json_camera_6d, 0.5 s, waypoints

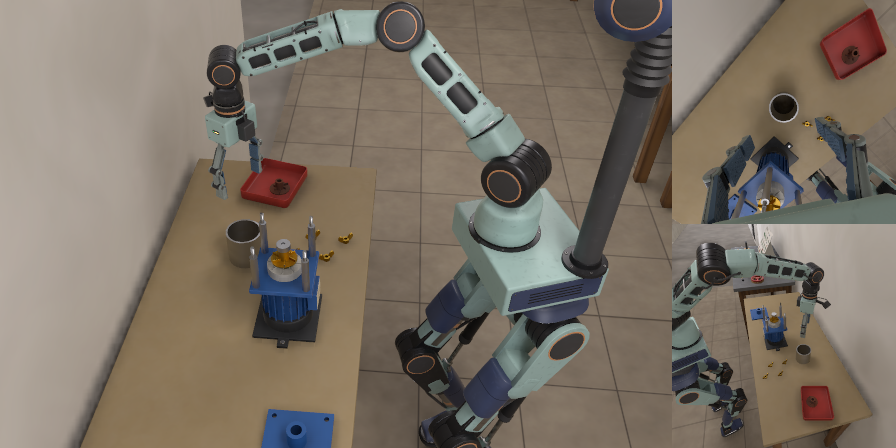R -216 -100 1564, 1 75 66, 58 -55 60, 104. Base. Camera 1212, 0 -75 -66
{"arm": {"position": [-0.216, -0.100, 1.564], "rotation": [-0.814, -0.376, 0.442, 0.580, -0.546, 0.604], "gripper": 0.104}, "base": [0.000, 0.000, 0.000]}

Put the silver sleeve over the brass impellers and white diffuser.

{"arm": {"position": [-0.222, 0.000, 1.665], "rotation": [-0.996, -0.057, 0.070, 0.090, -0.666, 0.740], "gripper": 0.104}, "base": [0.000, 0.000, 0.000]}
